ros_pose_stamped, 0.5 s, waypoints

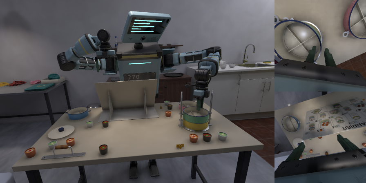R 319 -223 1164, 0 -1 -100, 0 100 -1, 110. L 456 343 914, 0 0 -100, -68 73 0, 29. Base. Camera 1265 -74 1287, -96 4 -29, 5 100 -5
right_pose: {position: {x: 0.3187, y: -0.2230, z: 1.1644}, orientation: {x: -0.001, y: 1.000, z: -0.004, w: 0.002}}
right_gripper: {position: 0.1100}
left_pose: {position: {x: 0.4555, y: 0.3435, z: 0.9137}, orientation: {x: -0.367, y: 0.930, z: -0.002, w: 0.001}}
left_gripper: {position: 0.0292}
base: {forward: 0.0000, left: 0.0000, turn_left: 0.000}

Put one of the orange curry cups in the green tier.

right_pose: {position: {x: 0.3188, y: -0.2232, z: 1.1647}, orientation: {x: -0.001, y: 1.000, z: -0.004, w: 0.002}}
left_pose: {position: {x: 0.4558, y: 0.3440, z: 0.9306}, orientation: {x: -0.367, y: 0.930, z: -0.003, w: 0.001}}
left_gripper: {position: 0.0298}
base: {forward: -0.0001, left: -0.0001, turn_left: 0.000}
